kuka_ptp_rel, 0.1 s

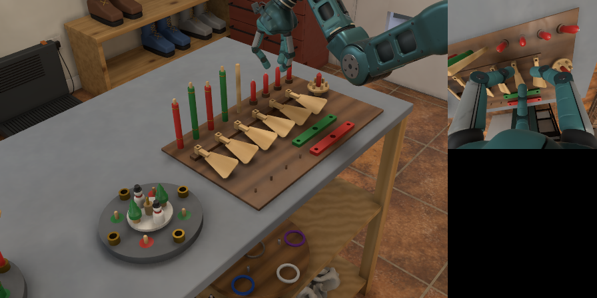R joints 4 43 86 37 -106 133, 597 31 132, 0 -1 -100, -48 -88 1, 32, tips 0 -25 153, 21 12 153, -21 12 153. Torso joints 635. Base. Camera -298 685 690, 70 -38 -60, -51 -86 -5

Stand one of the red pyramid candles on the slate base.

PTP_REL {A1 1.88, A2 2.35, A3 -5.96, A4 -0.04, A5 2.43, A6 -2.58}
GRIP(33.0)
